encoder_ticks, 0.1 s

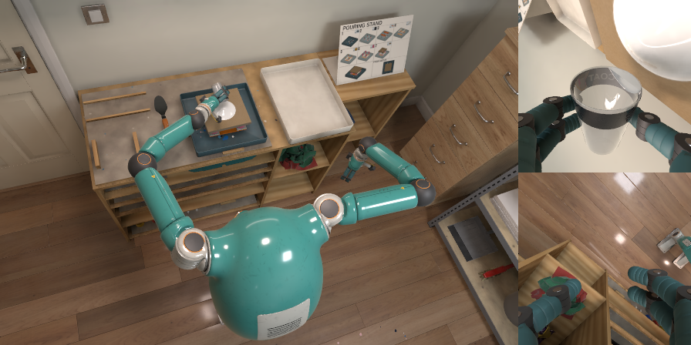R joints 120 126 -124 116 93 -65 -125, 303 -528 39, 1 1 -100, -71 70 0, 48, tips 0 -33 145, 12 32 146, -12 32 146. L joints 107 44 -89 77 -148 16 -151, 739 -44 192, 72 -61 -35, 21 66 -72, 44, tips 0 31 145, 12 -30 146, -12 -30 147. Torso joints 424. Base. Camera -248 268 1476, 40 -25 -88, -31 -94 13
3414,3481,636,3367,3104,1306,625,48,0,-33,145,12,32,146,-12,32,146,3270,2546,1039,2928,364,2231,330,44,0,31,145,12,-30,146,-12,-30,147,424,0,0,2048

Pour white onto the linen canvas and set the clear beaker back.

3414,3481,636,3367,3104,1306,625,48,0,-33,145,12,32,146,-12,32,146,3271,2546,1038,2927,366,2231,331,29,0,21,143,12,-22,144,-12,-22,145,424,0,0,2048
